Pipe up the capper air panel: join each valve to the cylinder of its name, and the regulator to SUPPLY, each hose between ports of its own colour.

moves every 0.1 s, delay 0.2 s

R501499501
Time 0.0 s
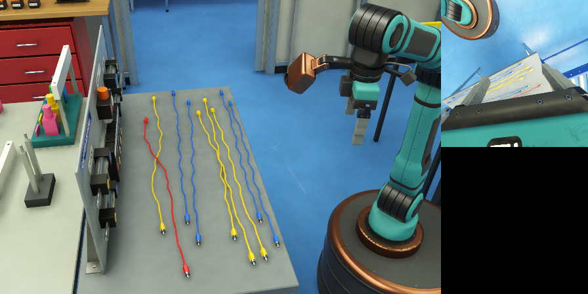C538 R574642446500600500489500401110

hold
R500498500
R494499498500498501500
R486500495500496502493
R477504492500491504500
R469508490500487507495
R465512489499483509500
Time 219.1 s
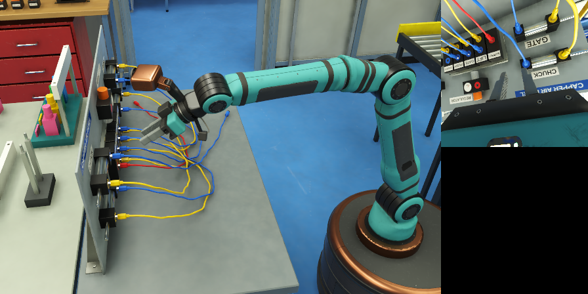C538 R447673482418557498502500400030

R531499553501523500500
R530502554501523499500
R528504554500523499500
R527506554500524499500
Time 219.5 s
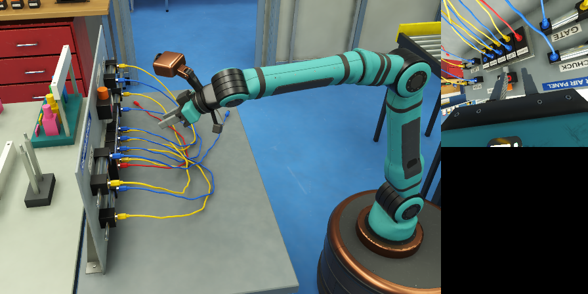C538 R459672499420557520475500403030

R526507555500524500500
R526508555501524500500
R525511555501523500500
R525512555501523499500
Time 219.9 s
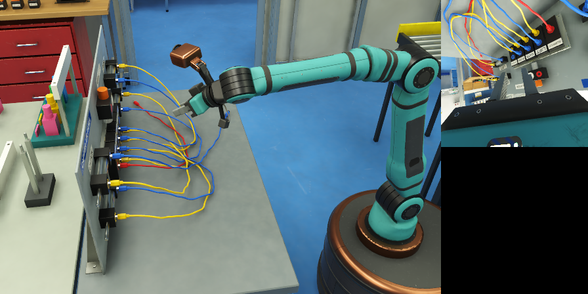C538 R468674518429557541450499414030

R524514555500523499500
R524514555500524499500
R523516555500524499500
R523517555501523499500
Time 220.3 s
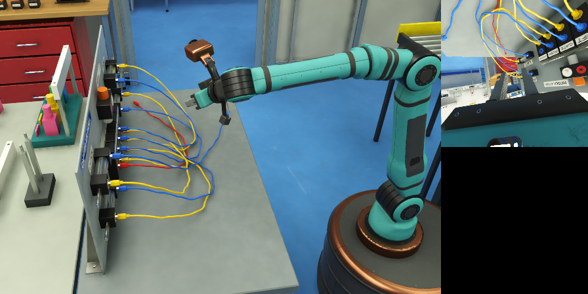C538 R476679537443557559428499431030

R522518554501523500500
R522519554500523500500
R522521554500524499500
R521522553500524499500
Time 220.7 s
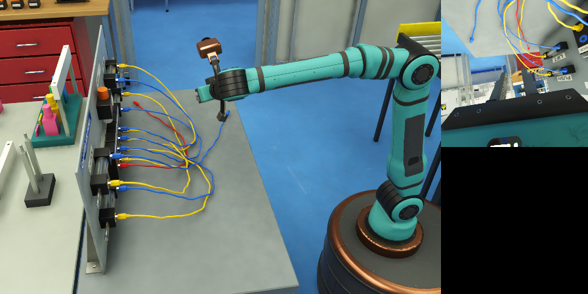C538 R484685556461557572412499453030

R521524553500524499500
R520525552500523499500
R520527551500523499500
R520528551500523499500
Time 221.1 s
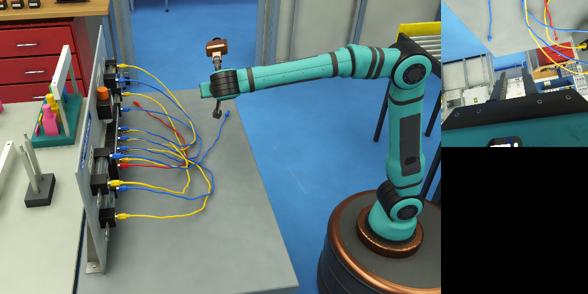C538 R491693574483557580402499480030

R519531550500522499500
R519533549500521500500
R518536546500517500500
R516538542500513500500
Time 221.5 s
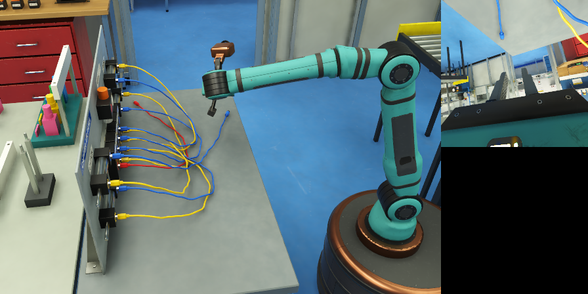C538 R498703592506558582400500507030

R513535533500508499500
R510529523
R506519512
R504510506
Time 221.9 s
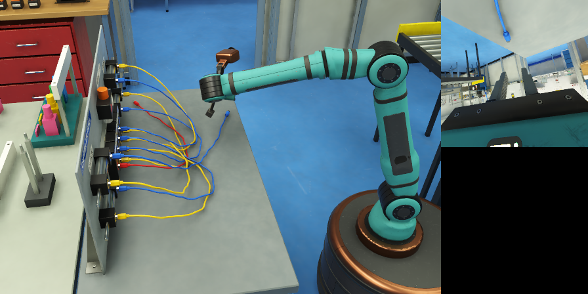C538 R504716608520558579403500525030

hold
hold
hold
hold
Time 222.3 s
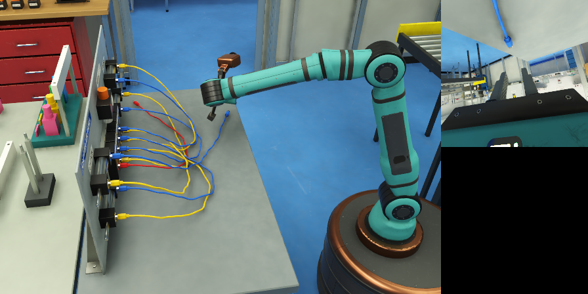C538 R505721611521557579403500526030

hold
hold
hold
R501499498
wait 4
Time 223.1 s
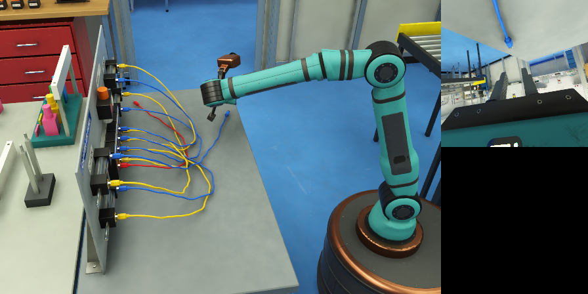C538 R505721611521557579403500526030

R501501500500500500497
R501505501
R501516502
R502527502
R502533502
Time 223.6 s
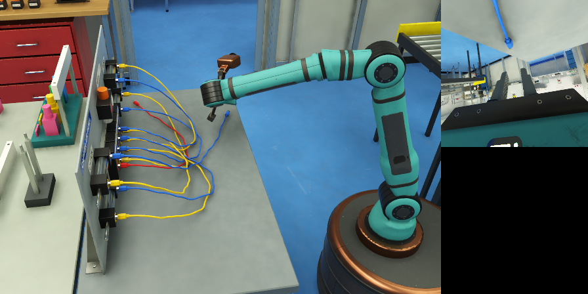C538 R505722611521557579403500526027

R502532501
R501526500
R501520500
R501512500
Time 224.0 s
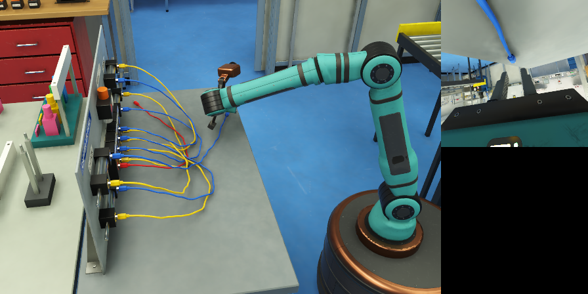C538 R505733611521557579403500526027

R501506500
hold
hold
R501499500500499501473
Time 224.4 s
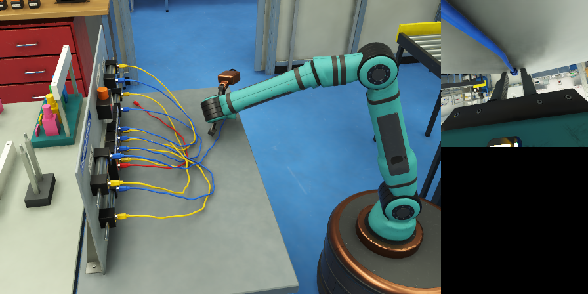C538 R505739612521557579403500526027

hold
hold
hold
hold
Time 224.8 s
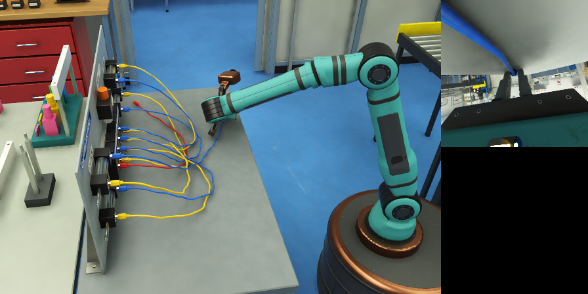C538 R505739612520558579403500525015

hold
R501498499
R501496499
R501490499
R501483499500498500500
R500473498500494500500
R499466496501490500500
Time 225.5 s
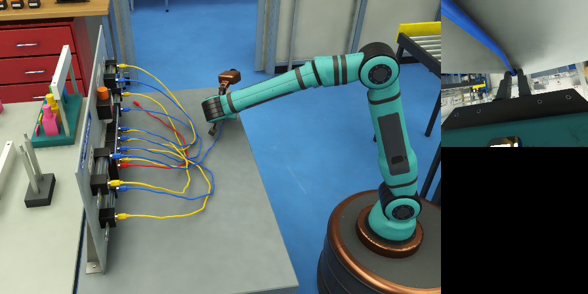C538 R506738611520558579403500525014

R497461493501485500500
R495461489500481500500
R491464484500478500500
R488467480500477501500
